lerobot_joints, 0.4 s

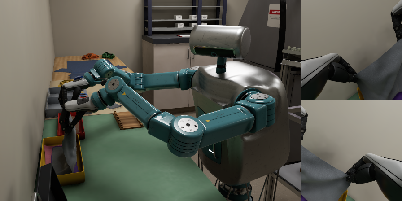R joints 91 33 -57 90 41 -69 50, 713 -162 196, 37 17 -92, 93 0 37, 0, tips 15 43 125, 25 49 125, 4 48 126. L joints 97 19 -67 84 35 -71 63, 709 43 191, 37 -18 -91, -93 1 -38, 0, tips 12 -42 126, 21 -49 125, 4 -49 126. Torso joints 202. Base. Camera 701 1020 589, -27 -91 -31, -96 28 0
{"right_j1.pos": 90.6, "right_j2.pos": 33.4, "right_j3.pos": -56.7, "right_j4.pos": 89.5, "right_j5.pos": 40.6, "right_j6.pos": -69.0, "right_j7.pos": 50.4, "right_grip.pos": 0, "right_thumb_x.pos": 14.8, "right_thumb_y.pos": 42.6, "right_thumb_z.pos": 125.2, "right_index_x.pos": 24.8, "right_index_y.pos": 49.1, "right_index_z.pos": 125.4, "right_middle_x.pos": 3.8, "right_middle_y.pos": 47.7, "right_middle_z.pos": 125.7, "left_j1.pos": 96.6, "left_j2.pos": 18.9, "left_j3.pos": -67.3, "left_j4.pos": 83.7, "left_j5.pos": 34.9, "left_j6.pos": -70.8, "left_j7.pos": 62.8, "left_grip.pos": 0, "left_thumb_x.pos": 12.0, "left_thumb_y.pos": -41.6, "left_thumb_z.pos": 125.6, "left_index_x.pos": 21.3, "left_index_y.pos": -49.1, "left_index_z.pos": 125.3, "left_middle_x.pos": 4.2, "left_middle_y.pos": -48.8, "left_middle_z.pos": 126.0, "t1.pos": 202.0, "forward.pos": 0.0, "left.pos": 0.0, "turn_left.pos": 0.0}

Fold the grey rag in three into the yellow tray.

{"right_j1.pos": 89.6, "right_j2.pos": 31.5, "right_j3.pos": -57.3, "right_j4.pos": 84.5, "right_j5.pos": 39.4, "right_j6.pos": -65.3, "right_j7.pos": 48.7, "right_grip.pos": 0, "right_thumb_x.pos": 17.2, "right_thumb_y.pos": 64.3, "right_thumb_z.pos": 116.0, "right_index_x.pos": 19.6, "right_index_y.pos": 35.9, "right_index_z.pos": 119.8, "right_middle_x.pos": 4.6, "right_middle_y.pos": 39.4, "right_middle_z.pos": 121.1, "left_j1.pos": 96.3, "left_j2.pos": 17.4, "left_j3.pos": -68.9, "left_j4.pos": 77.7, "left_j5.pos": 34.7, "left_j6.pos": -65.8, "left_j7.pos": 61.5, "left_grip.pos": 0, "left_thumb_x.pos": 17.8, "left_thumb_y.pos": -67.6, "left_thumb_z.pos": 116.2, "left_index_x.pos": 19.0, "left_index_y.pos": -35.6, "left_index_z.pos": 119.0, "left_middle_x.pos": 4.8, "left_middle_y.pos": -40.5, "left_middle_z.pos": 121.9, "t1.pos": 202.0, "forward.pos": 0.0, "left.pos": 0.0, "turn_left.pos": 0.0}
